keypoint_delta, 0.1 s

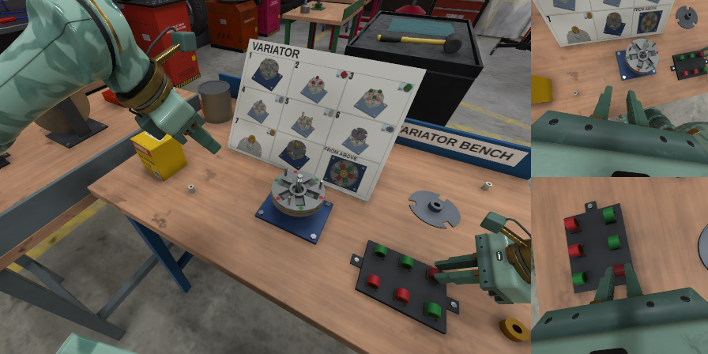R 367 478 194, -45 86 24, 48 0 88, 19. L -102 251 335, 40 86 31, 60 1 -80, 27. Base. Camera 520, 0 72 70, 100 0 0

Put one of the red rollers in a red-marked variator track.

R498488501504501503500501495 L500500500 B500500500
